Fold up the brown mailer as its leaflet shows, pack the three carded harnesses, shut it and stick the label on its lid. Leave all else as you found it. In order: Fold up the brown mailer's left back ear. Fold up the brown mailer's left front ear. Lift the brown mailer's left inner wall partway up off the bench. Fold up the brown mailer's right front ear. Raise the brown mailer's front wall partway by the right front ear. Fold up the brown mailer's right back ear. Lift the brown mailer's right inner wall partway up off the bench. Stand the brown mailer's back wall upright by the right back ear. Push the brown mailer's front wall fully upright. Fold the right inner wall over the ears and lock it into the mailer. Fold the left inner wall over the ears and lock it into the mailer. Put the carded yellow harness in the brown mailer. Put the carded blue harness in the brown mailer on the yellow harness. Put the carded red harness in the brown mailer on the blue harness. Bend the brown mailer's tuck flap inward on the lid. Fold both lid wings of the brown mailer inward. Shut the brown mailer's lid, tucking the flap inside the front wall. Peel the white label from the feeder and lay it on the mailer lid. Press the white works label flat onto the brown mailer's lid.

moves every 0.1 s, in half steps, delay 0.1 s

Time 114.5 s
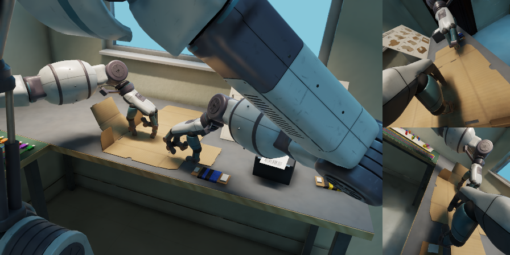C526 R500642468491599506418490557026t524526633i525591635m509555593e577568355 L460643508500600500402500518033t522479653i522407654m508445593e350586447

Li499496501
hold
Lt499497500
R503496510
R504494514
R502494516
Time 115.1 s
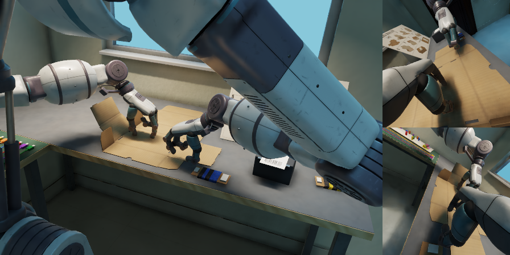C526 R500642469491599506418489557026t524526633i525591635m509555593e577568355 L460643508500600500402500518032t522479653i521407655m508445593e349586447

R501496512 Li500496501
hold
Li500495501
hold
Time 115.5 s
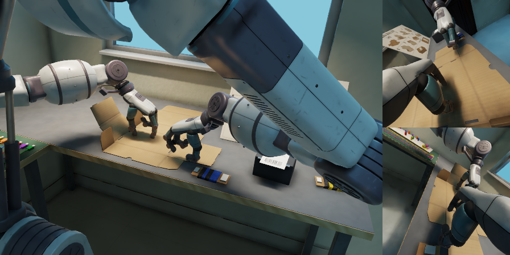C526 R500641470491599506418489557026t524526633i525591635m509555593e577568356 L460643508500600500402500518032t522479653i522407655m508445593e349586447

hold
R500516508 Li499495500
R498532509 Lt498497500
R496542507
R494538508 Li499495501
